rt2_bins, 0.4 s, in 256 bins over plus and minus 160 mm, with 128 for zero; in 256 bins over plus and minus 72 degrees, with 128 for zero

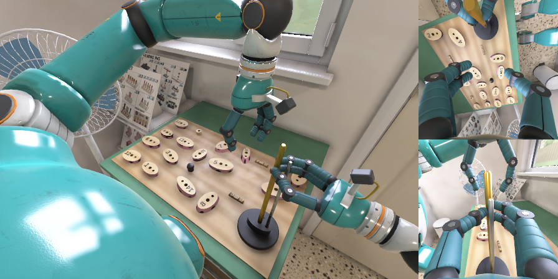R 405 -36 270, -3 100 0, 100 3 0, 5, tips 0 -9 144, 12 13 148, -12 13 147. L 405 56 303, 1 2 -100, -98 20 -1, 57, tips 0 38 146, 12 -37 147, -12 -37 147. Base. Camera 118 -119 564, 55 55 -63, 71 -71 -1

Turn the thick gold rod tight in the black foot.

0 127 129 128 128 128 107 255 128 128 128 128 127 127 128 128 128 128 182 93 130 128 189 138 128 128 128 128 128 128 128 128 128 128 128 128
